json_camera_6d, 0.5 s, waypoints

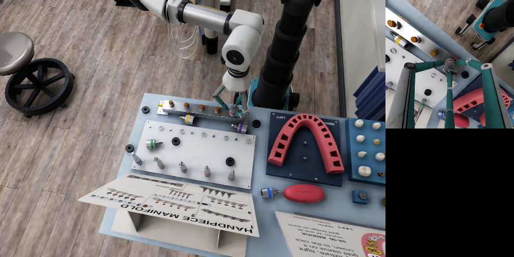R 143 -72 925, 8 45 89, 99 3 -10, 36, tips 0 -24 199, 21 12 199, -21 12 200. Base. Camera 868, -8 -45 -89
{"arm": {"position": [0.143, -0.072, 0.925], "rotation": [0.069, -0.892, 0.446, 0.994, 0.026, -0.102], "gripper": 0.036, "thumb": [0.000, -0.024, 0.199], "index": [0.021, 0.012, 0.199], "middle": [-0.021, 0.012, 0.200]}, "base": [0.000, 0.000, 0.000]}

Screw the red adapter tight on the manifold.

{"arm": {"position": [0.144, -0.071, 0.924], "rotation": [-0.919, -0.313, 0.241, 0.387, -0.836, 0.388], "gripper": 0.035, "thumb": [0.000, -0.024, 0.199], "index": [0.021, 0.012, 0.199], "middle": [-0.021, 0.012, 0.200]}, "base": [0.000, 0.000, 0.000]}
